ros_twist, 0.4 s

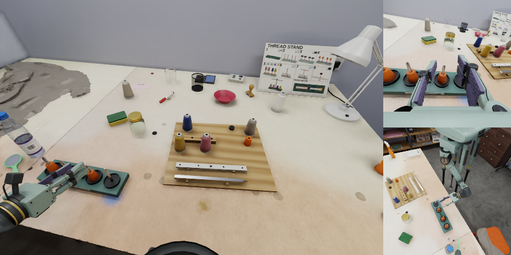R 594 312 888, 87 -40 -30, -37 -92 15, 46. Base. Camera 238 -12 1345, 73 -11 -67, -15 -99 0

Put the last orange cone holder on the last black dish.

twist: {linear: {x: 0.051, y: -0.168, z: 0.045}, angular: {x: 0.14, y: 0.25, z: -0.03}}
gripper: {position: 0.046}
cmd_vel: {linear: {x: 0.000, y: 0.000}, angular: {z: 0.000}}
